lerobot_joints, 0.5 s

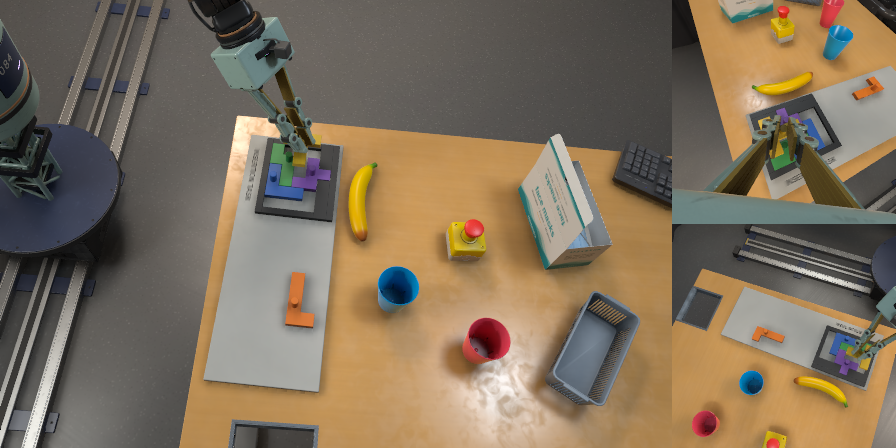R joints 11 40 117 52 -14 145, 856 -232 105, 48 -29 -83, -52 -85 0, 14. Torso joints 150. Camera 892 -927 1057, 4 47 -88, 100 6 8
{"j1.pos": 11.3, "j2.pos": 39.7, "j3.pos": 116.8, "j4.pos": 52.1, "j5.pos": -14.2, "j6.pos": 145.5, "grip.pos": 8, "t1.pos": 149.6}

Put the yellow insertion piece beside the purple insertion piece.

{"j1.pos": 11.2, "j2.pos": 42.6, "j3.pos": 117.3, "j4.pos": 41.9, "j5.pos": -16.8, "j6.pos": 156.7, "grip.pos": 0, "t1.pos": 149.7}
